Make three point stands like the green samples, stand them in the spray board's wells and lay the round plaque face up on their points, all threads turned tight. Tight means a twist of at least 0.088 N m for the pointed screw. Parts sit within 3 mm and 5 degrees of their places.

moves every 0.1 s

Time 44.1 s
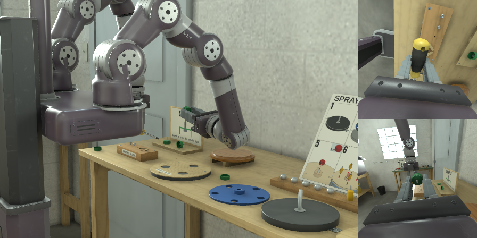C510 R509568636442482579581491558029e519517575 L466592680500600501581500559033e450471663

hold
hold
hold
hold
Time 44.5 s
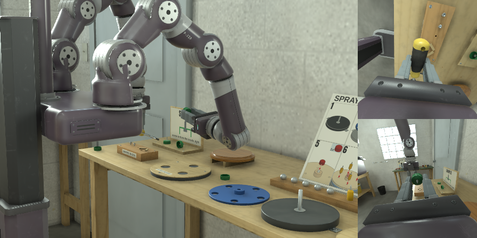C510 R510569637442483580581492558029e518517574 L466593681500600500581500559033e449471662

hold
hold
hold
hold
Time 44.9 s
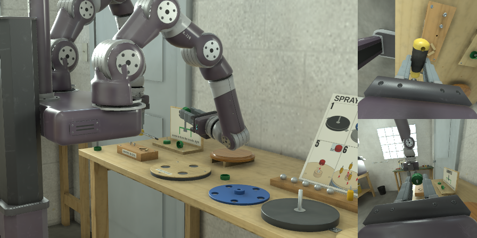C510 R510568636442482579581492558029e518517574 L466593680500600500581500559033e449471662

hold
hold
R499499498502500498500 L502492497
R499499499503501496500 L507483495501500501500
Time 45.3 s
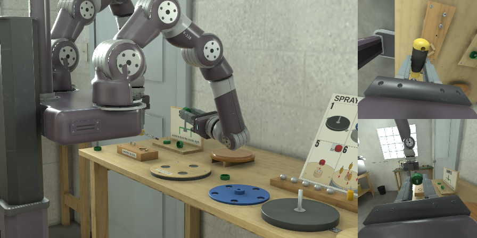C510 R510568636442482579581491558029e518517574 L466592680500600500581500559033e449470661

R499499499 L513472493502500501500
L519462491502500502500
L523454489502500502500
L525449488503500502500
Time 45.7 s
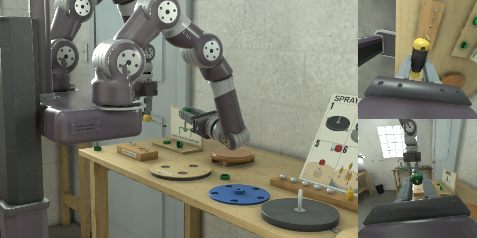C510 R510568636442482580581488557029e518517574 L474577676497600504581500559033e447461651

L524451488503500502500
L521458490502500502500
L516468493
L510479495500500501500
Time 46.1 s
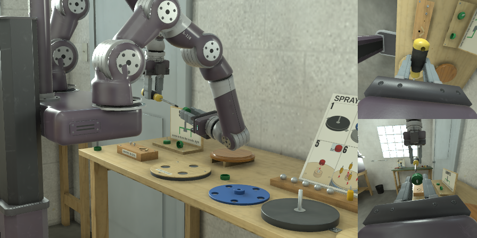C510 R510568636442482580581488557029e518517574 L483559672495600507581500559033e444454641

L504489497
hold
hold
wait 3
L499500500
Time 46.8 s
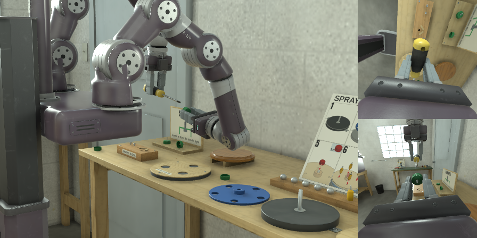C510 R510568636442482580581488557029e518517574 L484557671494600507581500559033e444454640

hold
hold
hold
L500503499501500500500
L501508498
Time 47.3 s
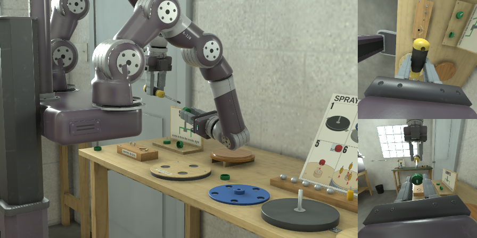C510 R510568636442482580581488557029e518517574 L484558672494600508581500559033e444454640

L503512496
L504512495
L504508494501501500500
L503503493
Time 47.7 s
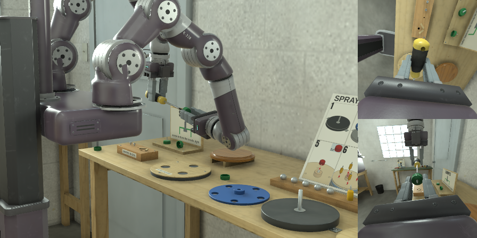C510 R510569636442482580582488557029e518517574 L486563670494599509581500559033e447456641

R499499499 L502500495500500500500
hold
hold
hold
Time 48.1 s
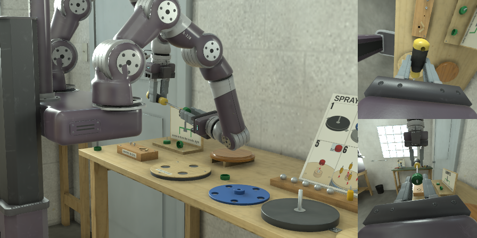C510 R510568636442482580581488557029e518517574 L486563669494599509581500559033e448456641

L500499497
L501499494
L503499493
L503500494
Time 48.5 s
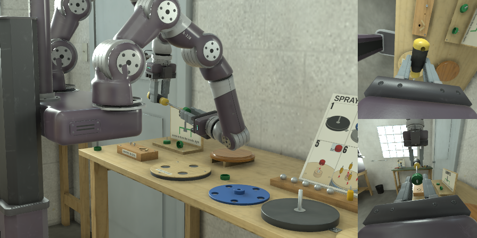C510 R510568636442482580581488557029e518517574 L488563667494599509581500559033e449456640

L502500496
hold
hold
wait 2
L500499498
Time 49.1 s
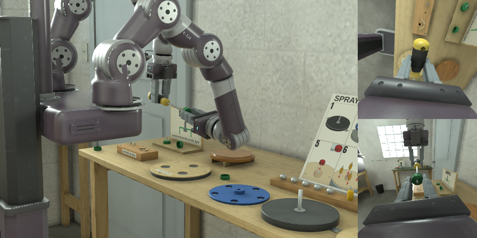C510 R510569636442482580581488557029e518517574 L488563666494599509581500559033e449457639

L501500497
hold
hold
hold
R497498501486496519500
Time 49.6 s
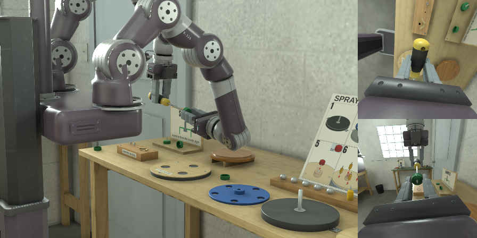C510 R510569636442482580582488557029e518517574 L488563666494599509581500559033e449457639

R497499501471491539500
R498499502465489548500
R498499501465489548500
R498499501464489549500 L500499498
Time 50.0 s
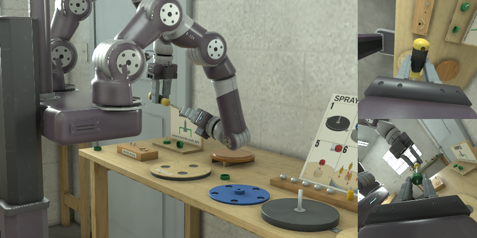C510 R510569636442482579557561555029e521516576 L488563666493599509581500559033e449457639

R498499501464490549500
R498498501463490549500
R498498501463489549500
R498499501464489549500
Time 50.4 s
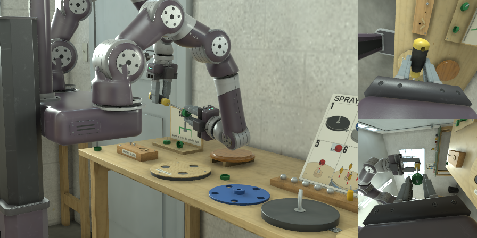C510 R510568636442483580490598515029e524514577 L488563666494599509581500559033e449457639

R498499501464489549500
R498499501464489549500
R498499501464489549500
R498499501463489549500
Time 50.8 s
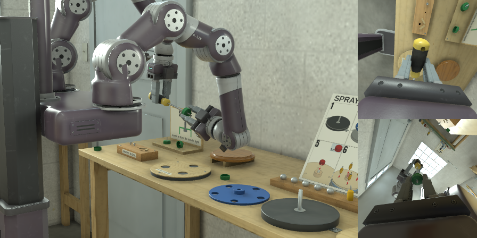C510 R510569636442482579431562463029e526513579 L489563666493599509581500559033e449457639

R498499501464489549500
R498499501464489550500
R498499501464489549500
R498499500463489549500
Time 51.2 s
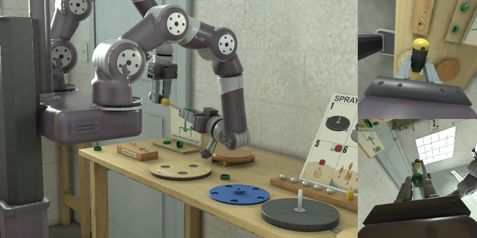C510 R510569636442482579423480439029e528513580 L489563666493599509581500559033e449457639

R498499500463489549500
R498499500464489549500 L500499498
R498499501464489549500
R498498501464490549500
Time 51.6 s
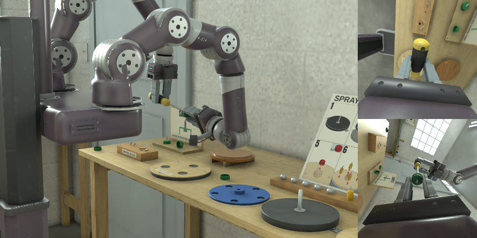C510 R510569636442483579474411461029e530512581 L489563666493599509581500559033e449457639

R497499501467490545500 L499499499
R497499501479494529500 L496499503
R498499501494498509500 L494498506
R499499499513504483500 L494495506
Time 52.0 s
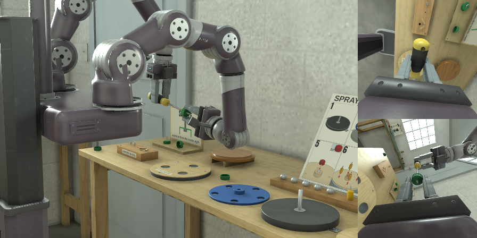C510 R510569636442482580517402491029e531512582 L488563666494599508581500558033e449457640

R500499498527508463500 L496494503
R499499499534510454500
R499499499535510452500 L499498499
R499499499535511451500
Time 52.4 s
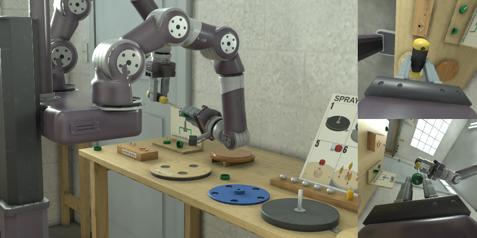C510 R510568636442482579457424451029e530512581 L487562668494599509581500559033e448456640

R499499500536511451500
R499499500536510452500
R499499500536511452500
R499499499535511451500
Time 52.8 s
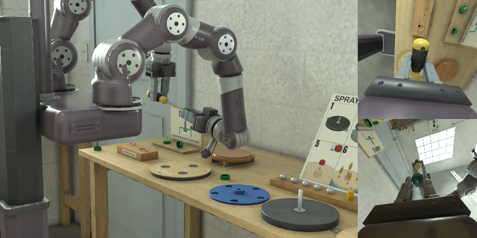C510 R510568636442482579419502441029e528513580 L487562668494599509581500559033e448456640

R499499499535511451500
R499499499536511452500
R499499500537511451500
R499499500536511451500
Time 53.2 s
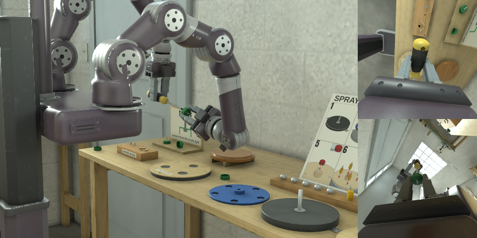C510 R510568636442482580443579476029e526513579 L487562668494599509581500559033e448456640

R499499500535510452500
R499499499536511451500
R499499499536511452500
R500499499535511452500
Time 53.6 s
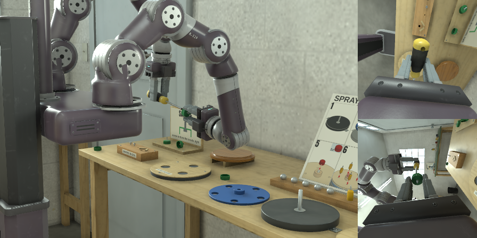C510 R510568636442482580510595528029e523514577 L487562668494599509581500559033e448456640

R499499500536510451500
R499499500536510451500 L499501499
R499499499536510452500 L500503499
R499499499536511452500 L500502498
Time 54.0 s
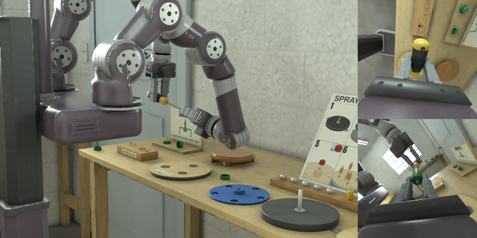C510 R510568636442482579569541560029e520516575 L487563668494599509581500559033e448456640

R499500499534510455500 L501501497
R499499500521506472500 L503500495
R499499500508503489500 L504500493
hold
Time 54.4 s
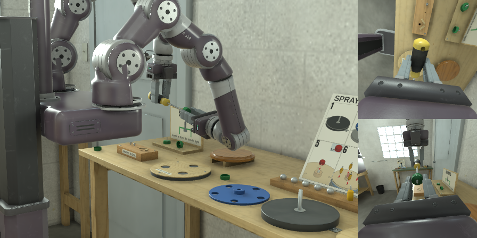C510 R510569636442482579581488557029e518517574 L488563666494599509581500559033e449457639

R499499500
hold
hold
R498499501485495519500
